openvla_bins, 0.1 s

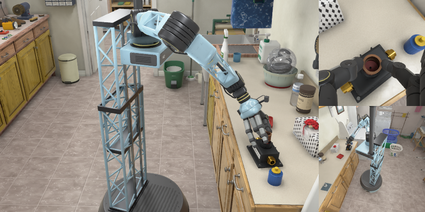R 494 120 1513, 56 83 2, -55 38 -74, 30, tips 0 -27 176, 30 102 174, 0 26 178, -30 96 176. Base. Camera 962, -2 -88 -47

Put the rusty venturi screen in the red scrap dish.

131 121 138 127 124 127 26 128 128 128 128 128 128 128 128 128 128 128 128 128 128 128
